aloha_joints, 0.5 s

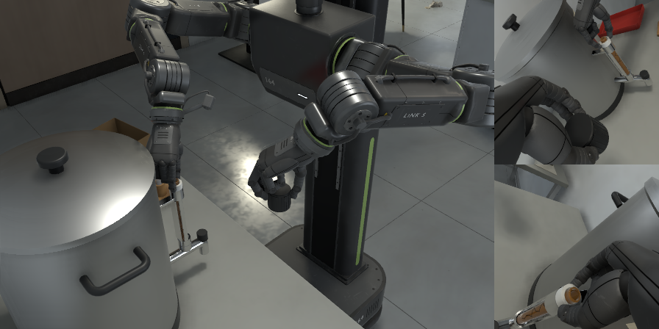R joints 109 7 -103 80 90 -52 36, 558 117 263, 0 0 -100, 75 66 0, 10, tips 13 23 104, 13 56 106, 5 37 58, -8 34 52, -17 33 47. L joints 134 71 -118 91 122 -72 -31, 503 352 342, 0 0 -100, -66 75 0, 31, tips 13 -17 104, 20 -60 105, 6 -61 104, -9 -36 47, -18 -35 43. Torso joints 687. Base. Camera 957 815 875, -52 -62 -59, -74 67 -4
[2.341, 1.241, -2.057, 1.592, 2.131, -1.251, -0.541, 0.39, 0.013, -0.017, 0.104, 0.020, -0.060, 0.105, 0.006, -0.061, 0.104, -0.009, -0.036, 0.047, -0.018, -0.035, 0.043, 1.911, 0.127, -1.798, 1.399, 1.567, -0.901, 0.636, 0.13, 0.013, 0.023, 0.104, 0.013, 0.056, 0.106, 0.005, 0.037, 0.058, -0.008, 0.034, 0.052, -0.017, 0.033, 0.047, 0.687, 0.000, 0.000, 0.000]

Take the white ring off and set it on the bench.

[2.344, 1.242, -2.056, 1.595, 2.129, -1.251, -0.538, 0.20, 0.014, -0.032, 0.100, 0.019, -0.053, 0.104, 0.006, -0.054, 0.102, -0.009, -0.036, 0.047, -0.018, -0.035, 0.043, 1.956, 0.188, -1.757, 1.452, 1.603, -0.954, 0.617, 0.00, 0.014, 0.039, 0.099, 0.016, 0.039, 0.100, 0.005, 0.037, 0.054, -0.008, 0.034, 0.049, -0.018, 0.033, 0.044, 0.687, 0.000, 0.000, 0.000]
